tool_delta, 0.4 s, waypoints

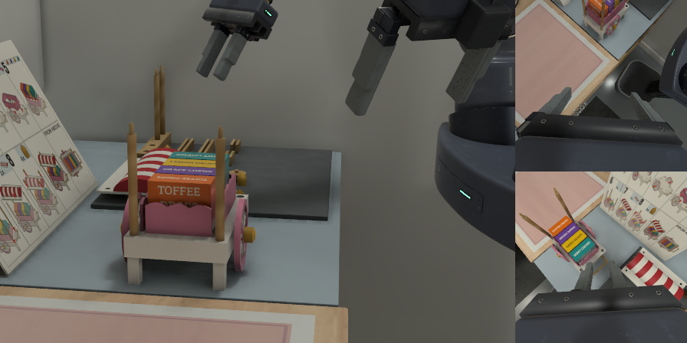R -65 194 1246, -42 82 -39, -69 0 72, 30. L 141 129 718, -25 88 40, 85 0 53, 110. Base. Camera 444, 1 28 96, 100 -2 0

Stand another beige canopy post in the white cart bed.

R427632460482500526500 L500500500500500500500 B500500500
